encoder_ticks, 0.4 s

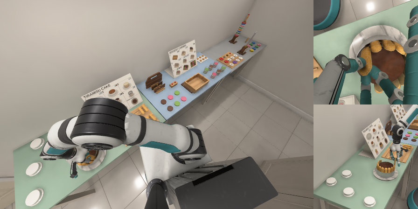R joints -74 41 94 0 46 36, 217 556 156, -1 -1 -100, 80 61 -1, 9, tips 0 -13 147, 100 -33 140, 6 9 147, -7 10 147, -90 -29 145. Torso joints 756. Base. Camera 7 169 888, 51 -17 -84, -31 -95 0
1206,2513,3112,2052,2572,2463,9,0,-13,147,100,-33,140,6,9,147,-7,10,147,-90,-29,145,756,0,0,2048

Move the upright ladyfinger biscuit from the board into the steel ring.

1208,2554,3095,2056,2557,2457,0,0,-4,141,100,-32,140,3,1,142,-4,4,143,-90,-29,145,756,0,0,2048
